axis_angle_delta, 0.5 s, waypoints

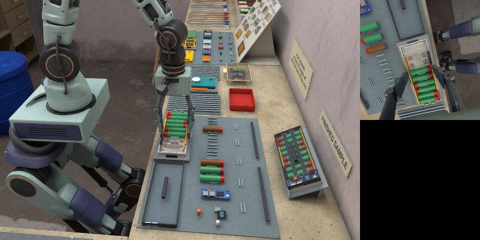R 357 -37 863, 1 0 -100, -100 2 -1, 75. Camera 439 -811 1421, -7 82 -57, 100 8 -1

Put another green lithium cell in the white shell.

position: 10.0 -11.8 0.0
